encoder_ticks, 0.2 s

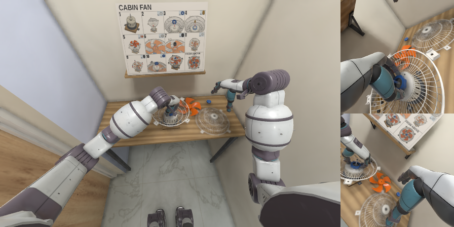R joints 26 24 13 129 37 -99 -7, 579 -337 277, 12 -2 -99, 95 28 11, 119, tips 21 -14 152, 30 130 154, 6 130 155. L joints 51 23 -54 109 25 -77 15, 643 -57 133, 13 14 -98, -74 67 -1, 47, tips 22 -20 154, 33 -87 155, 8 -86 154. Torso joints 539. Base. Head -5 51. Camera 141 -6 731, 62 -6 -78, -9 -100 0
2342,2323,2193,3515,2464,921,1973,119,21,-14,152,30,130,154,6,130,155,2630,2305,1434,3286,2329,1169,2217,47,22,-20,154,33,-87,155,8,-86,154,539,0,0,2048,1989,2631

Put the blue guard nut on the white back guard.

2343,2323,2192,3514,2464,921,1973,119,21,-14,152,30,130,154,6,130,155,2661,2344,1422,3260,2502,1261,2019,32,21,-34,152,33,-81,154,9,-82,153,539,0,0,2048,1990,2631
